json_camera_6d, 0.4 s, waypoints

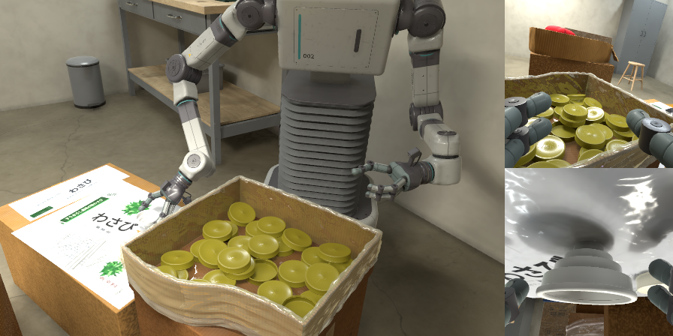R -333 160 1307, -67 74 -1, 54 48 -70, 97, tips 0 -58 146, 12 56 147, -12 56 147. L 280 32 1010, -96 12 -25, -27 -57 77, 61, tips 0 40 146, 12 -38 147, -12 -38 147. Camera 1122, 1 -89 -46
{"right": {"position": [-0.333, 0.160, 1.307], "rotation": [0.512, 0.474, 0.716, 0.536, 0.475, -0.698], "gripper": 0.097, "thumb": [0.000, -0.058, 0.146], "index": [0.012, 0.056, 0.147], "middle": [-0.012, 0.056, 0.147]}, "left": {"position": [0.280, 0.032, 1.010], "rotation": [0.053, -0.811, -0.583, -0.271, -0.574, 0.773], "gripper": 0.061, "thumb": [0.000, 0.040, 0.146], "index": [0.012, -0.038, 0.147], "middle": [-0.012, -0.038, 0.147]}}

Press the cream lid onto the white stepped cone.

{"right": {"position": [-0.332, 0.149, 1.303], "rotation": [0.512, 0.474, 0.716, 0.536, 0.475, -0.698], "gripper": 0.102, "thumb": [0.000, -0.060, 0.146], "index": [0.012, 0.059, 0.147], "middle": [-0.012, 0.059, 0.147]}, "left": {"position": [0.280, 0.032, 1.010], "rotation": [0.053, -0.810, -0.583, -0.270, -0.574, 0.773], "gripper": 0.061, "thumb": [0.000, 0.039, 0.146], "index": [0.012, -0.038, 0.147], "middle": [-0.012, -0.038, 0.147]}}
